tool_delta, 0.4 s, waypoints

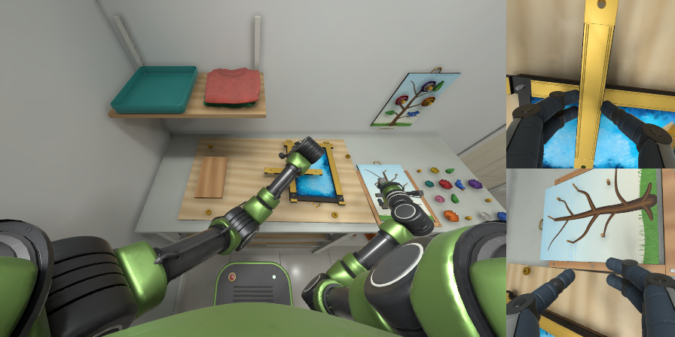R 536 638 316, 39 82 42, 12 40 -91, 39, tips 0 -28 146, 12 28 147, -12 27 147. L 190 660 449, -1 100 0, 3 0 100, 24, tips 0 20 144, 12 -21 146, -12 -21 146. Base. Head 0 55. Camera 1538, 0 82 57, 100 0 0

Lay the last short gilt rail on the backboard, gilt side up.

R500500501500499499499t500500500i500500500m500500500 L407422502500499500485t500479491i500518494m500518494 B500499500 E500500
